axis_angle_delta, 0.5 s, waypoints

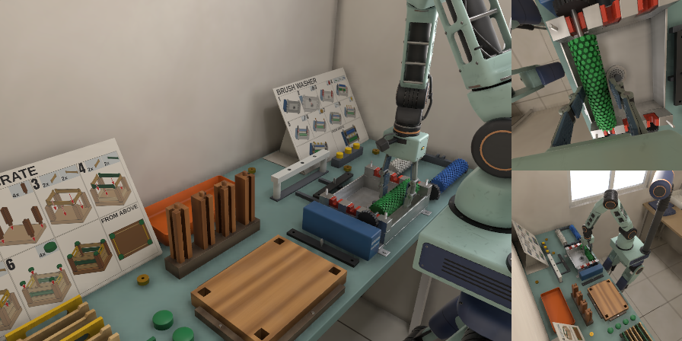R 286 -167 79, 0 0 -100, 100 -1 0, 56. Base. Camera -110 820 654, 61 -66 -45, -73 -68 0

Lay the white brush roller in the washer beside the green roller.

position: 0.0 0.0 2.8; rotation: 0.23 0.32 0.92 0.5; gripper: 6.2
base: 0.0 0.0 0.0
